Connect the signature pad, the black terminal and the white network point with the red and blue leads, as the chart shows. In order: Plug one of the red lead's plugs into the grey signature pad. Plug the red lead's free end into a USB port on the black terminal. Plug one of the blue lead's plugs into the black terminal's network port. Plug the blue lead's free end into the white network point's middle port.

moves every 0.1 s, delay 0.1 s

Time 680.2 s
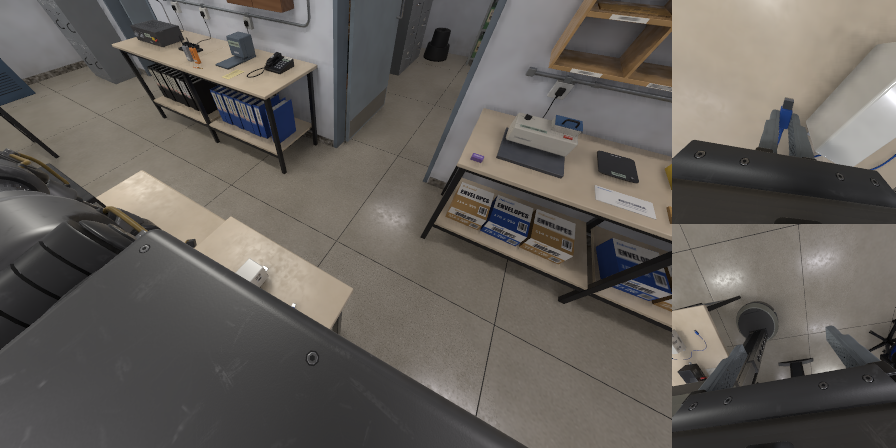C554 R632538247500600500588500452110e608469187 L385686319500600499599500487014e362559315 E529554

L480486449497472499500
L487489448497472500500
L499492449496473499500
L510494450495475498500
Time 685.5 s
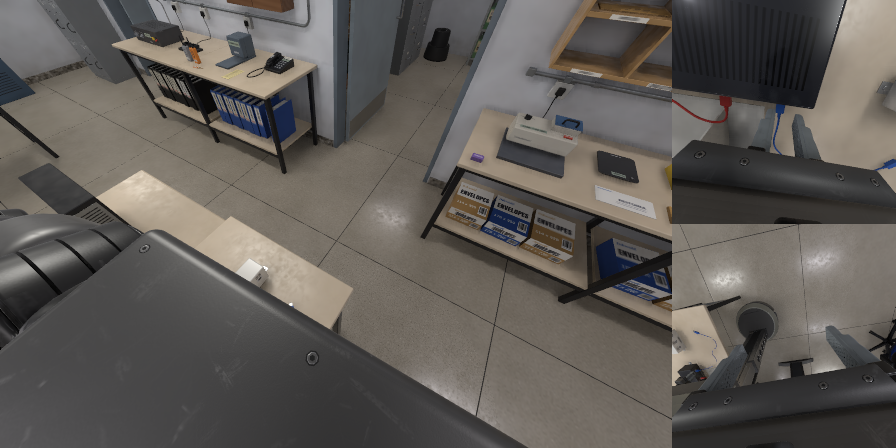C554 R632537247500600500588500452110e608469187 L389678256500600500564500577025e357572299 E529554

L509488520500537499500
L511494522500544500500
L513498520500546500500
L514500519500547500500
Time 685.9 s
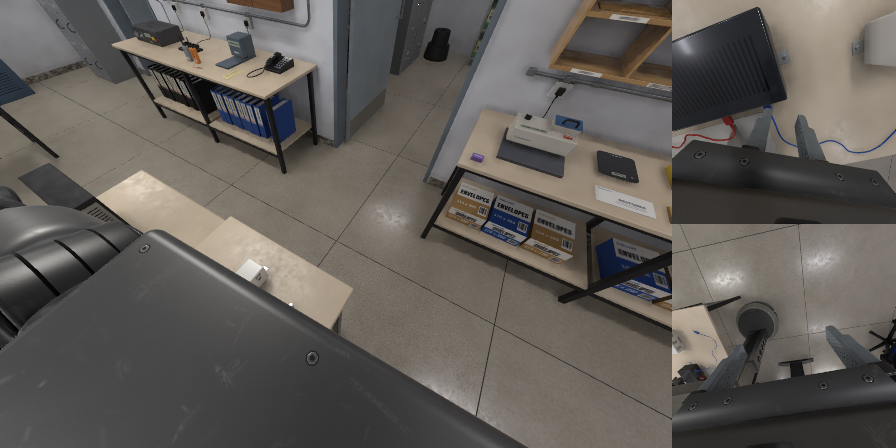C554 R632537247500600500588500452110e608469187 L392673264500600500595500532033e358566304 E529554

L514500518500547500500
L514500518500548500500
L515501517500547500500
L515502517500548500500
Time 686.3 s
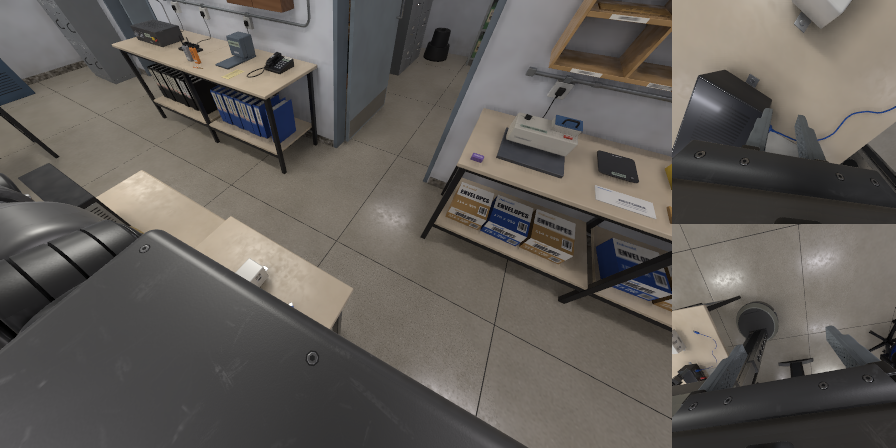C554 R632537247500600500588500452110e608469187 L397673271500600500597500475033e358565306 E529554

L515502516499548500500
L515501516499547500500
L515501517500547500500
L515502516500547500500
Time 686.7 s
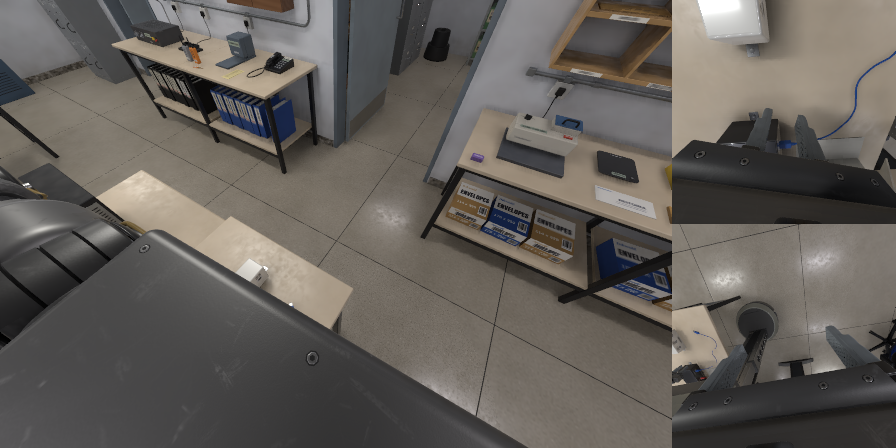C554 R632537247500600500588500452110e608469187 L404674278500600500559500419033e360564309 E529554

L516503515500547500500
L516503515500547500500
L516502514500548500500
L516502513500547500500e507509508
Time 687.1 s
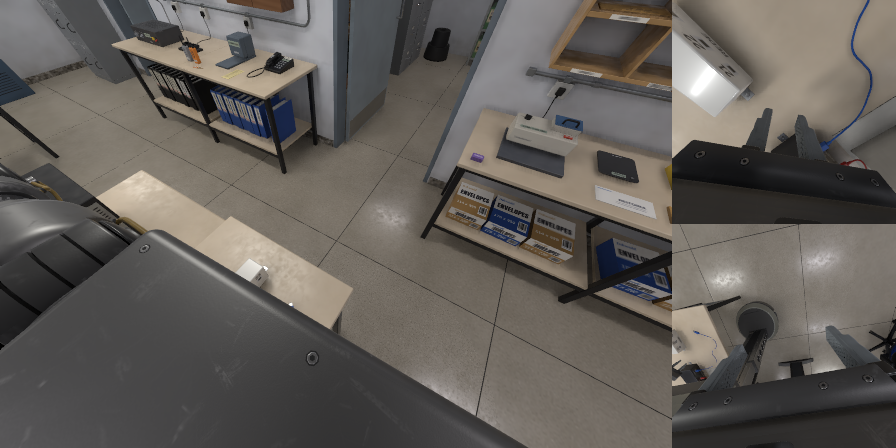C554 R632537247500600500588500452110e608469187 L411675285500600500487500401033e361566312 E529554

L516502513500546500500e509511509
L517503513500547500500
L517503512500548500500
L517503511500547500500
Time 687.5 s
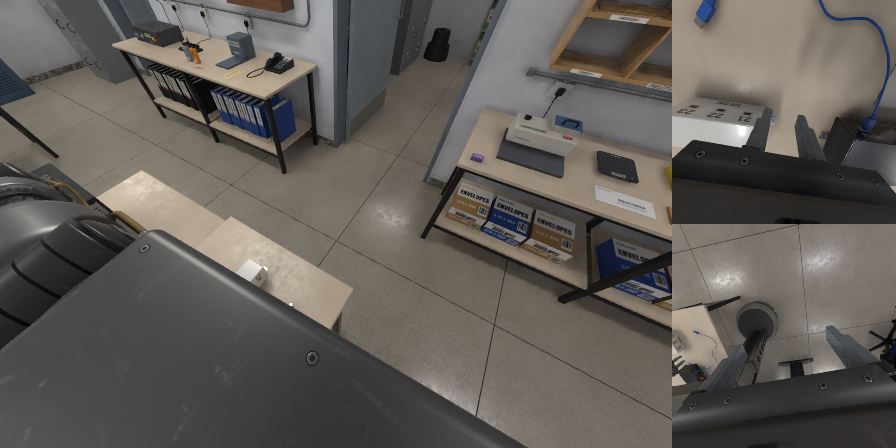C554 R632538247500600500588500453110e609469187 L417676290500600500428500430033e365572315 E529554

L517503511500547500500
L518503510500547501500
L518503510500547501500
L518503509500547500500
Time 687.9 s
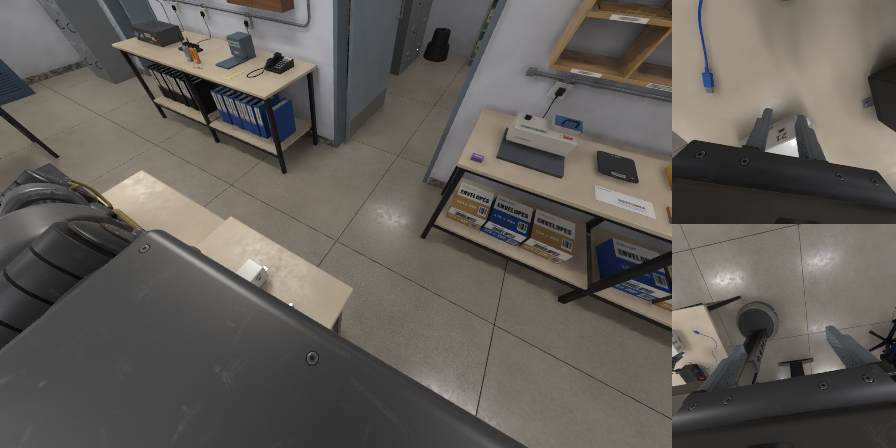C554 R632537247500600500588500452110e609469187 L425677295500600500400500490033e370579319 E529554

L518503509500548500500
L518503508500547500500e520516514
L519503508500547500500e522517514
L519504507500547500500e523517513
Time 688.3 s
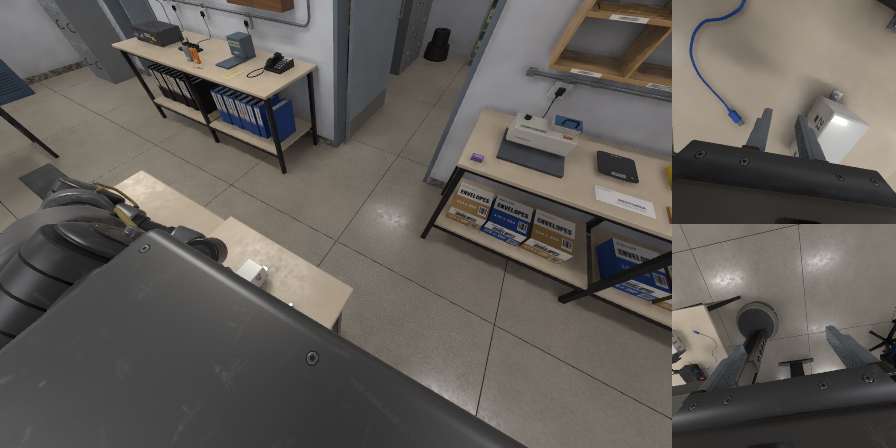C554 R632537247500600500588500452110e609469187 L431679298500600500412500547033e375584322 E529554

L519504507500547501500e522519512
L520504507500547500500e524516512
L520503506500547500500e524515512
L520504505500547500500e524515511
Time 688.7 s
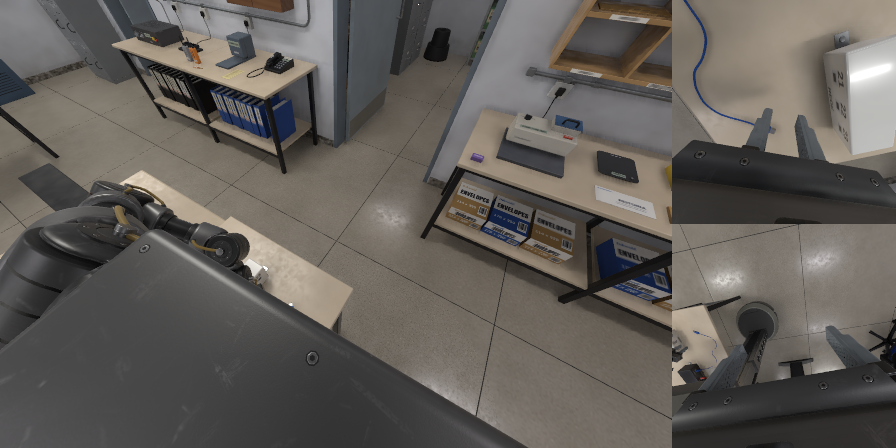C554 R632537247500600500588500452110e608469187 L439680301500600500461500592033e384591327 E529554

L520504505500547500500e524514509
L521505506500547500500
L522506505500548500500
L523507503500547500500e530510513
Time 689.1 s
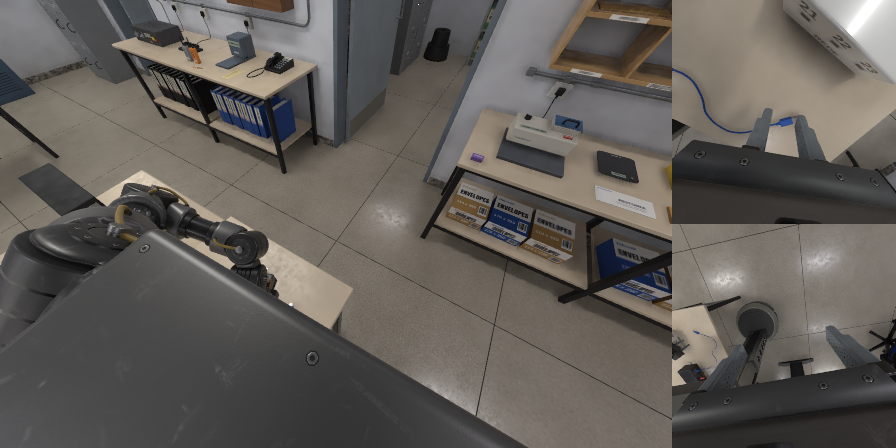C554 R632537247500600500588500452110e609469187 L448682304500600500535499594033e396598332 E529554

L524508500500546501500e534510516
L523512499500541501500e531511510
L520517497500533500500e522513501
L514521497500524500500
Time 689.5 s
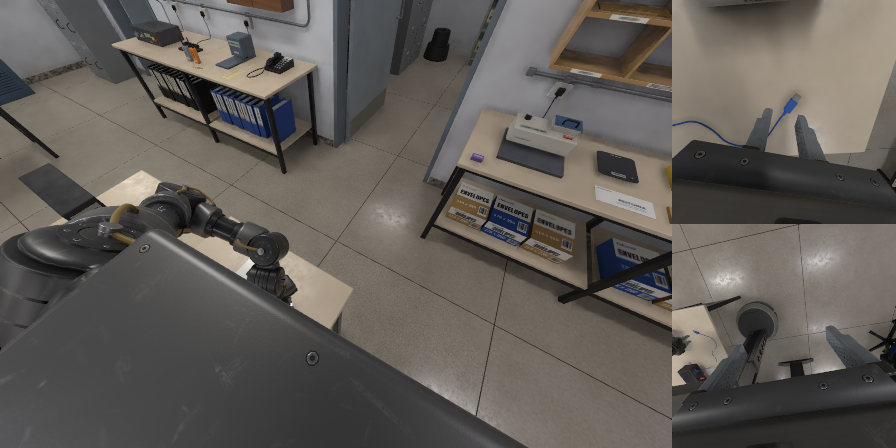C554 R632538247500600500588500452110e608469187 L457685304500600500579500562033e406601336 E529554

L507521498500514500500
L503516499500506500500
hold
hold
